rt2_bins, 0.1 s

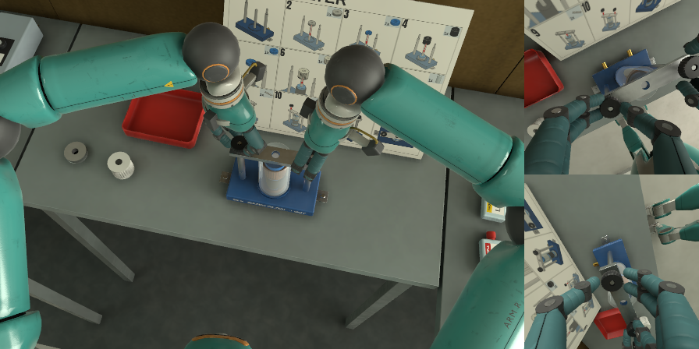R 489 -103 167, 1 12 -99, -92 38 4, 32, tips 0 -25 145, 12 24 147, -12 25 147. L 497 21 165, -1 -12 -99, -55 -83 10, 20, tips 0 19 145, 12 -18 145, -12 -18 145. Base. Camera 116 -65 905, 40 5 -91, 13 -99 0

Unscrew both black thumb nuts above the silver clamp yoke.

0 128 128 128 129 132 87 187 128 128 128 128 128 128 128 128 128 128 128 128 129 132 170 245 128 128 128 128 128 128 128 128 128 128 128 128
